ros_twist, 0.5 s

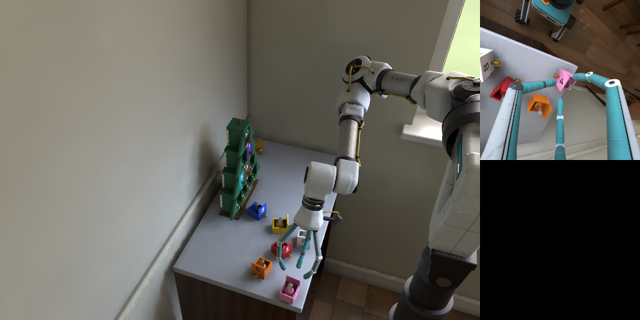R 350 -8 858, 3 37 -93, 9 92 37, 48, tips 0 -15 200, 33 18 200, -32 19 200. Base. Camera 210 759 1912, 29 -71 -64, -93 -37 -1

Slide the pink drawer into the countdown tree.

twist: {linear: {x: 0.001, y: 0.006, z: -0.062}, angular: {x: 0.00, y: 0.00, z: 0.00}}
gripper: {position: 0.048}
thumb: {thumb_x: 0.000, thumb_y: 0.000, thumb_z: 0.000}
index: {index_x: 0.000, index_y: 0.000, index_z: 0.000}
middle: {middle_x: 0.000, middle_y: 0.000, middle_z: 0.000}
cmd_vel: {linear: {x: 0.000, y: 0.000}, angular: {z: 0.000}}
